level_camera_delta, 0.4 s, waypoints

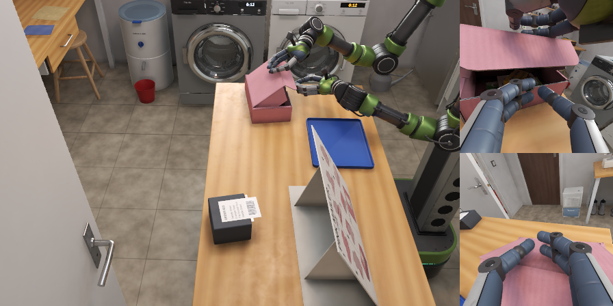R 160 853 1348, -81 41 -41, -38 15 91, 5, tips 0 -11 146, 12 10 147, -12 12 147. L 265 923 1352, -89 23 39, 38 -12 92, 4, tips 0 11 145, 12 -10 147, -12 -10 147. Base. Camera 1025, 0 69 72, 100 0 0

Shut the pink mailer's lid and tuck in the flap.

R499501500500500500499t500500500i500500500m500498500 L490437510503515513500t500500500i500500500m500501500 B500500500
